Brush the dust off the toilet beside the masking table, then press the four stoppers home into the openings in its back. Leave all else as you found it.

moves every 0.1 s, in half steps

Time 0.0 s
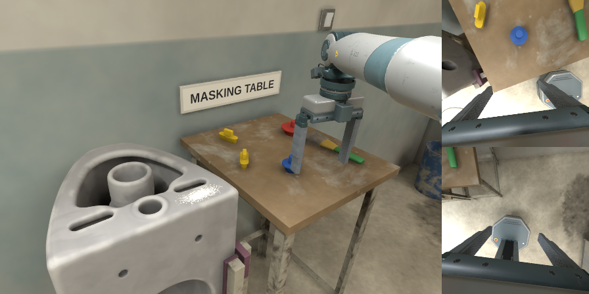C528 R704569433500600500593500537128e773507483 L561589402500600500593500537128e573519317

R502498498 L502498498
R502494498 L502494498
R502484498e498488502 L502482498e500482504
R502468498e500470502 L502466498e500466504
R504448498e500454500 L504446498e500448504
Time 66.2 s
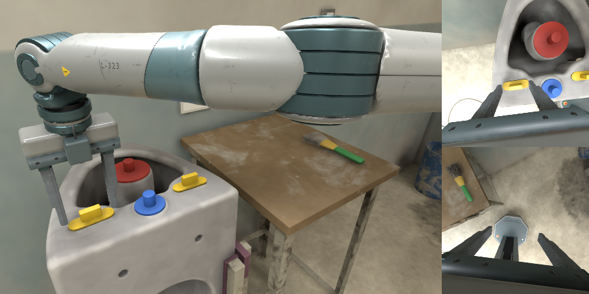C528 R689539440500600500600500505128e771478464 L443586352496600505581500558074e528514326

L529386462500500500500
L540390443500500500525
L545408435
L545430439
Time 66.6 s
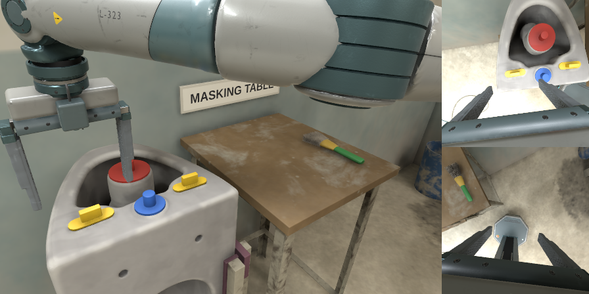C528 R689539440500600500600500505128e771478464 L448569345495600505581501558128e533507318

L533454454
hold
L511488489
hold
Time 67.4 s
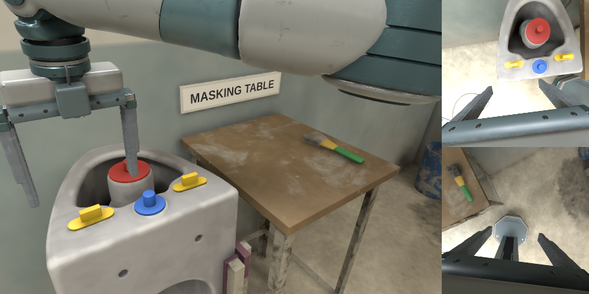C528 R689539440500600500600500505128e771478464 L452564340496600505581500558128e536504313

hold
hold
hold
hold
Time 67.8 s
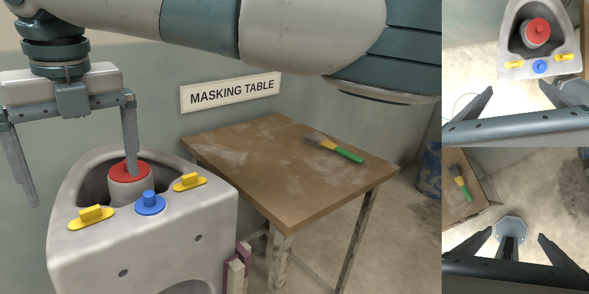C528 R689539440500600500600500505128e771478464 L452564340496600505581500558128e536504313

hold
hold
hold
hold
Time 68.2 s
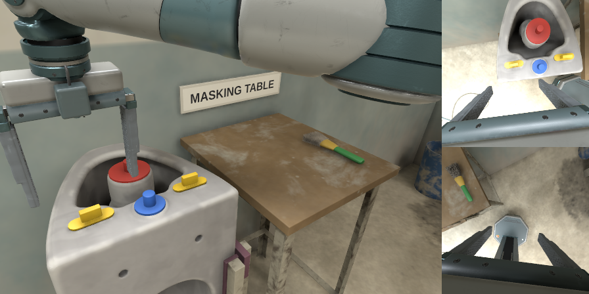C528 R689539440500600500600500505128e771478464 L452564340496600505581500558128e536504313

done
